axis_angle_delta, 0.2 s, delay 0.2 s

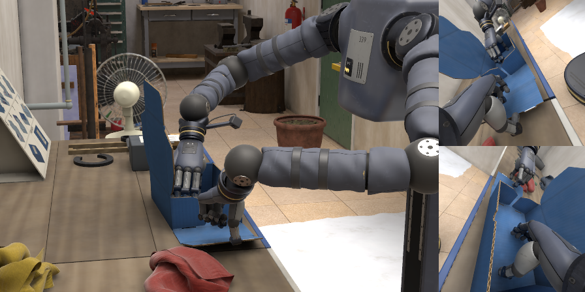R 491 -44 836, 2 1 -100, 35 94 1, 80, tips 15 -1 124, 21 94 125, 4 93 125, -13 95 121, -28 96 107. L 484 230 846, 2 -12 -99, -11 99 -12, 32, tips 16 -14 108, 16 -78 107, 6 -44 74, -10 -40 66, -21 -39 59. Base. Camera 818 1547 1372, -23 -94 -24, -97 24 0

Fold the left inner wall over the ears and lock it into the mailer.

right position: -0.1 -0.1 -1.7; rotation: -0.39 0.90 0.21 1.1; gripper: 7.9; thumb: -0.1 0.9 0.1; index: 0.0 0.0 -0.1; middle: -0.2 1.5 0.1; ring: 0.0 0.0 0.0; little: 0.0 0.0 0.0
left position: 0.3 -3.5 2.9; rotation: -0.67 0.66 -0.35 0.6; gripper: 2.6; thumb: 0.0 -0.6 -0.3; index: 0.0 0.0 0.0; middle: 0.0 0.0 0.0; ring: 0.0 0.0 0.0; little: 0.0 0.0 0.0
base: 0.0 0.0 0.0
